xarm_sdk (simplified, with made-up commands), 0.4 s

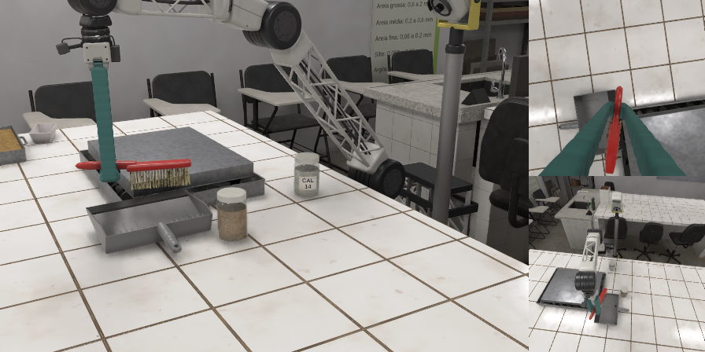R 999 206 143, 0 0 -100, -21 -98 0, 16. Camera 1247 1643 609, -40 -86 -33, -91 42 -1
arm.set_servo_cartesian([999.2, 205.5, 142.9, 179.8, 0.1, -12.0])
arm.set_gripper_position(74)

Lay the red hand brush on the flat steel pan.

arm.set_servo_cartesian([991.6, 199.4, 151.8, 179.8, 0.8, -11.5])
arm.set_gripper_position(0)
